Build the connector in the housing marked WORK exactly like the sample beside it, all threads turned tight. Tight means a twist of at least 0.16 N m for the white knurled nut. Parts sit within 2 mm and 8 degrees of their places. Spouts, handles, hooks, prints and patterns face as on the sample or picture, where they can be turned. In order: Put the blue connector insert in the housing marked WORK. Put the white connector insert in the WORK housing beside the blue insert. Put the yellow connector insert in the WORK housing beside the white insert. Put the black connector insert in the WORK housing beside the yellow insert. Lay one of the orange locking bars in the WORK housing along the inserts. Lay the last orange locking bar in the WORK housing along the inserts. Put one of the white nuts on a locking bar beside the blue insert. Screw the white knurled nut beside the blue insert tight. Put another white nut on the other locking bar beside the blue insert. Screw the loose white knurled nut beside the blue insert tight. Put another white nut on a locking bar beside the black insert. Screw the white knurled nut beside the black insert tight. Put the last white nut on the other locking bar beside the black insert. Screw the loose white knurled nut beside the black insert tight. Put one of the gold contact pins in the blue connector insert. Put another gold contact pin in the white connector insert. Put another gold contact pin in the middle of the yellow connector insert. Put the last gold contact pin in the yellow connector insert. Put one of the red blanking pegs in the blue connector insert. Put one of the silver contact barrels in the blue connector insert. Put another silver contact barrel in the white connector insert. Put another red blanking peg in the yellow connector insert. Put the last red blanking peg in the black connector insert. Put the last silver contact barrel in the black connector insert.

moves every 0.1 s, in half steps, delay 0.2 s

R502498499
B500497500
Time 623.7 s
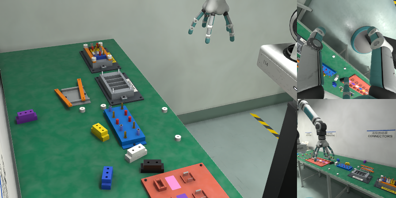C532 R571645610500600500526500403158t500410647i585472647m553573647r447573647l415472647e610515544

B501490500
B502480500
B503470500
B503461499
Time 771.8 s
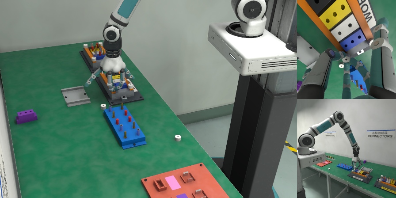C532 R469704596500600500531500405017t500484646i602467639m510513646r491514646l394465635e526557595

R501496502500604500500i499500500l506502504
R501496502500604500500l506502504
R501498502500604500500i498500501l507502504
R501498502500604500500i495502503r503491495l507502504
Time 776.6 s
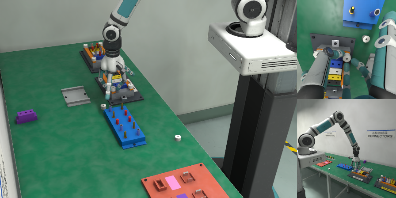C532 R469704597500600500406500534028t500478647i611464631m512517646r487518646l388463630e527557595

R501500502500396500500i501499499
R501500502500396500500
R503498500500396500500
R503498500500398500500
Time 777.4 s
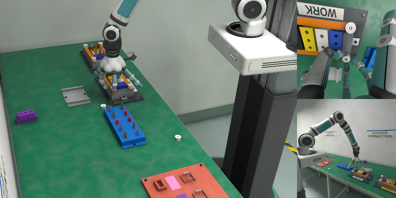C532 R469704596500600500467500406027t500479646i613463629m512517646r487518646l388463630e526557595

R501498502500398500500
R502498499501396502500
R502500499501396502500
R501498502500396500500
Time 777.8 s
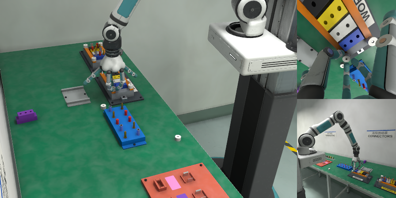C532 R469704597500600500544500410027t500478646i613463629m512517646r487518646l388463630e526557596

R501498502500408500500
R501500502500426500500
R503500500500452500500
R503500500500480500500
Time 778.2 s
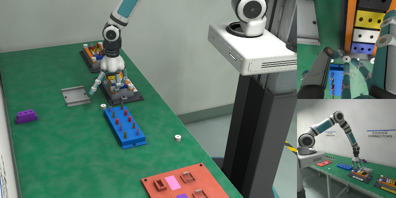C532 R468704596500600500592500462027t500478646i613463629m512517646r487518646l388463630e526557595

hold
hold
hold
R501498502500504500500t500504500m498498500r502497500
R501498502500508500500t500505500m498497500
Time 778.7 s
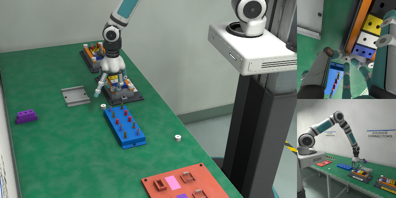C532 R469704596500600500597500476027t500478646i613463629m512517646r487518646l388463630e526558595

R501498502498514501500t500505500m498497500r502496500
R503498500498522501500t500505500m497496500r503496500
R503498500500542500500t500500499r503496500
R503498500500566500500t500502499m500499500r500499500
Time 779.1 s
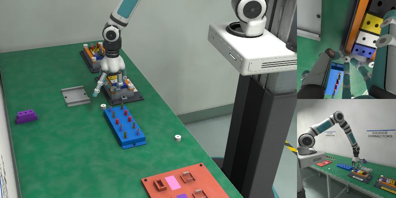C532 R468704597500600500596500470021t500482647i613463629m511515646r489515646l388463630e526557595

R503498500500584500500t500506497i499501501m498497498r502497498l501501501
R501498502500596500500t500511495i496502504m495495496r504494496l504502504
R501498502500602500500t500512494i493503506m494493495r505492495l506502505
R503498500500604500500i494502505l506502505
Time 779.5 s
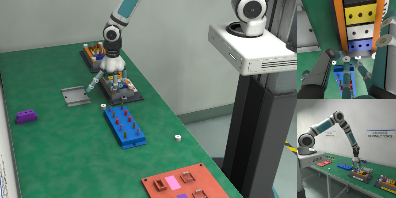C532 R469704596500600500572500431019t500482647i612463630m511514647r490514647l388464630e527557595

R503498500500604500500t500511494i494502505m494492495r505491494l506502505
R501498502500604500500i494502505r505491495l506502505
R501498502500604500500i494502505l506502505
R501498502500604500500
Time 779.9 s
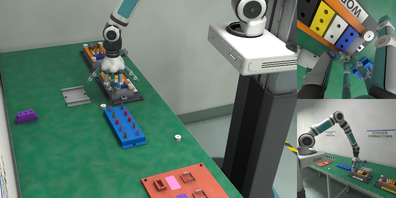C532 R469704596500600500502500400017t500484646i606466635m510513646r490514647l394466635e526557595

R501498502500604500500
R501496502498604501500
R501496502498604501500
R501498502500604500500
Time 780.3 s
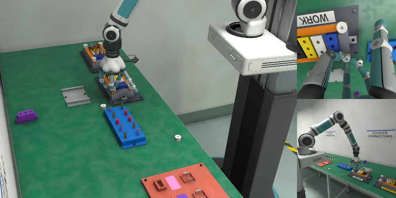C532 R469704596500600500430500428017t500484646i600468640m510513646r490514646l400468640e526557595

R501498502500602500500
R503496500500602500500
R503496500500604500500
R501498502498604501500
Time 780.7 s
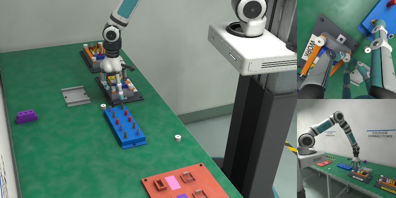C532 R468704596500600500400500499017t500484646i600468640m510513646r491514646l400468640e526557595

R501498502498604501500
R503496500500604500500
R503498500500604500500
R501498502500604500500
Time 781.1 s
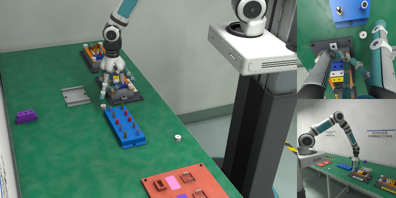C532 R468704596500600500429500570017t500484646i600468640m510513646r491514647l400468640e526557595

R504496502500604500500r504490495
R503496500500604500500
R503498500500604500500
R503498500498602501500
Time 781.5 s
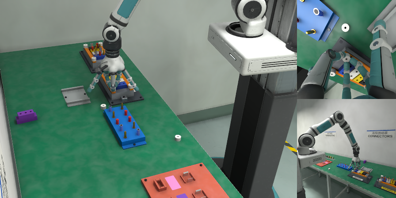C532 R468704596500600500500500600017t500484646i600468640m510513646r491514646l400468640e526557595

R503496500498602501500
R503496500500604500500
R503498500500592500500
R503498500500574500500
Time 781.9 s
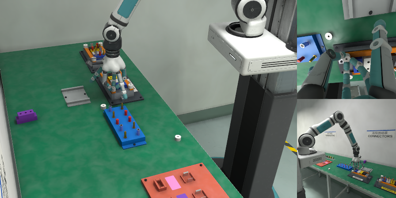C532 R468704596500600500571501570017t500484646i600468640m510513646r491514647l400468640e526557595

R503496500500548500500
R503496500500520500500
hold
hold
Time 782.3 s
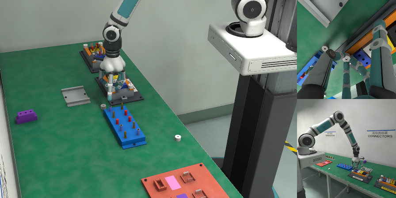C532 R468704596500600500598500522017t500484646i600468640m510513646r490514647l400468640e526557595

R503496500500496500500t500508496m495495496r503493496
R503496500500494500500t500502499m499499499r501498499
R503496500500492500500t500499500m501500500r500501500
R501496502500492500500m501501500r500501500
